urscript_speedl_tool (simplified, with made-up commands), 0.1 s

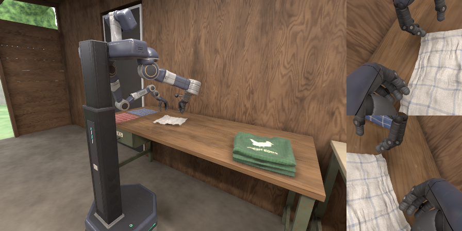R 82 359 1454, -1 100 2, -35 -2 94, 36, tips 15 21 125, 21 73 125, 4 73 125, -13 73 121, -28 75 109. L -84 360 1521, 2 100 1, -94 2 -35, 36, tips 15 -21 124, 21 -72 125, 4 -72 125, -13 -73 122, -27 -75 109. Base. Camera 1243, 1 26 97, 100 -2 0

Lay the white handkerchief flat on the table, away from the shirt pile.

right: speedl(in_tool([-0.009, 0.007, 0.007, 0.02, 0.02, 0.00]), a=5)
right: rq_move(158)
right: set_thumb([0.000, 0.000, 0.000])
right: set_index([0.000, 0.000, 0.000])
right: set_middle([0.000, 0.000, 0.000])
right: set_ring([0.000, 0.000, 0.000])
right: set_little([0.000, 0.000, 0.000])
left: speedl(in_tool([-0.006, -0.008, 0.006, -0.01, 0.02, 0.02]), a=5)
left: rq_move(157)
left: set_thumb([0.000, 0.000, 0.000])
left: set_index([0.000, 0.000, 0.000])
left: set_middle([0.000, 0.000, 0.000])
left: set_ring([0.000, 0.000, 0.000])
left: set_little([0.000, 0.000, 0.000])
set_base([0.151, -0.008, 0.00])
